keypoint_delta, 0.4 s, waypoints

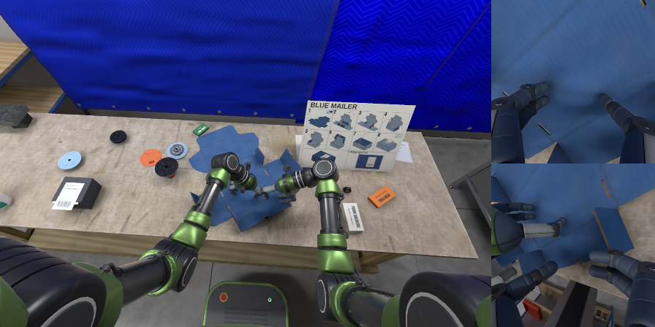R 103 800 354, -39 92 -4, 92 39 4, 41, tips 0 -29 130, 12 29 132, -12 28 131. L -1 874 411, 0 100 6, 97 1 -26, 72, tips 0 46 144, 12 -43 145, -12 -43 145. Base. Head 3 57. Camera 1792, 0 84 54, 100 0 0

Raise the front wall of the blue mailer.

R510468513504501500495498500t500500500i500499499m500500500 L490500502514493494524507493t500498500i500500500m500508500 B500500500
